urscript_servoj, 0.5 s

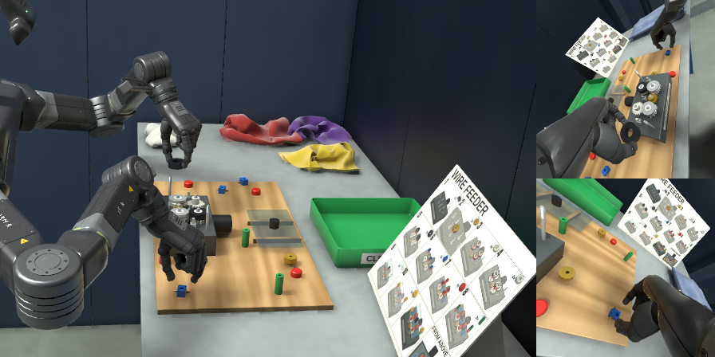R joints 81 60 -69 134 50 -95 79, 450 -226 56, 0 0 -100, 98 -21 0, 16, tips 15 25 124, 15 69 125, 6 44 74, -10 40 66, -21 39 60. L joints 73 44 -37 119 78 -92 14, 460 147 148, 0 0 -100, -67 74 0, 20, tips 15 -23 124, 15 -70 125, 7 -45 63, -10 -42 57, -21 -41 51. Torso joints 181. Base. Camera 340 -1445 762, 19 91 -38, 98 -18 8
servoj([1.4088, 1.0390, -1.1972, 2.3306, 0.8711, -1.6499, 1.3828]) # right
rq_move(211) # right
set_thumb([0.015, 0.025, 0.124]) # right
set_index([0.015, 0.069, 0.125]) # right
set_middle([0.006, 0.044, 0.074]) # right
set_ring([-0.010, 0.040, 0.066]) # right
set_little([-0.021, 0.039, 0.060]) # right
servoj([1.2692, 0.7719, -0.6394, 2.0787, 1.3610, -1.6125, 0.2370]) # left
rq_move(203) # left
set_thumb([0.015, -0.023, 0.124]) # left
set_index([0.015, -0.070, 0.125]) # left
set_middle([0.007, -0.045, 0.063]) # left
set_ring([-0.010, -0.042, 0.057]) # left
set_little([-0.021, -0.041, 0.051]) # left
set_torso([0.181])
set_base([0.000, 0.000, 0.0000])

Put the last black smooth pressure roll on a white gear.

servoj([1.4091, 1.0401, -1.1963, 2.3332, 0.8721, -1.6504, 1.3840]) # right
rq_move(212) # right
set_index([0.014, 0.069, 0.125]) # right
servoj([1.3213, 0.5562, -0.7786, 1.9200, 1.2262, -1.5697, 0.2020]) # left
rq_move(243) # left
set_thumb([0.017, -0.040, 0.120]) # left
set_index([0.017, -0.053, 0.120]) # left
set_ring([-0.010, -0.043, 0.056]) # left
set_little([-0.021, -0.042, 0.050]) # left
set_base([0.000, 0.000, 0.0002])
